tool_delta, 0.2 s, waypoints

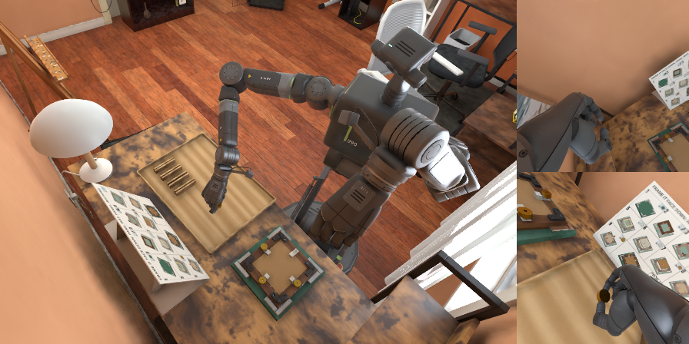R -68 1084 614, 0 100 -1, -43 -1 -90, 10, tips 17 29 107, 18 63 108, 7 45 62, -10 42 56, -22 42 51. L 174 524 259, 0 100 0, 75 0 66, 6, tips 17 -32 106, 18 -62 108, 6 -43 74, -10 -41 66, -22 -39 59. Base. Camera 1145, 7 81 59, 100 -8 0

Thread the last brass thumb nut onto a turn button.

R527502500500500485490t500505498i501493497m500499501r500500500l501499501 L500500500500500500499t500500501i500500500m500500500r500500500l500500500 B500500500
